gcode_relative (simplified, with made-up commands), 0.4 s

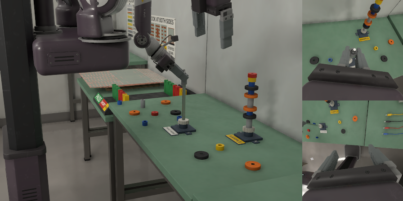R 323 -257 438, 23 23 -95, 17 -97 -19, 94. L 483 224 224, 68 -30 -67, -41 -91 -1, 21. Base. Camera -171 -1098 543, 35 90 -27, 93 -36 -1

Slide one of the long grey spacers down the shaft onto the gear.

T1 G91 G1 X-0.3 Y-0.2 Z0.0
T2 G91 G1 X0.8 Y0.2 Z-70.4 A0.0 B0.0 C0.0 S1.0
